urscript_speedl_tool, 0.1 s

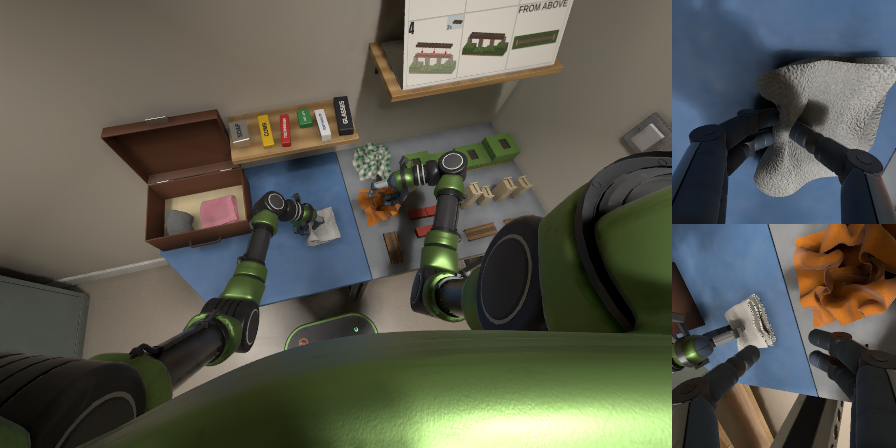R 141 777 444, -50 87 1, 87 50 -2, 46, tips 0 -32 145, 12 31 147, -12 31 147. L -92 917 396, 14 99 4, 96 -15 23, 8, tips 0 12 141, 12 -12 143, -12 -15 144. Base. Camera 939, 0 91 41, 100 0 0

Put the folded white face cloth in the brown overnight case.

speedl(in_tool([0.000, 0.000, 0.000, 0.00, 0.00, 0.00]), a=5) # right
rq_move(160) # right
set_thumb([0.000, 0.000, 0.000]) # right
set_index([0.000, 0.000, 0.000]) # right
set_middle([0.000, 0.000, 0.000]) # right
speedl(in_tool([-0.003, 0.011, 0.011, 0.00, 0.00, 0.00]), a=5) # left
rq_move(255) # left
set_thumb([0.000, -0.011, -0.004]) # left
set_index([0.000, 0.000, 0.000]) # left
set_middle([0.000, 0.000, 0.000]) # left
set_base([0.000, 0.000, 0.00])
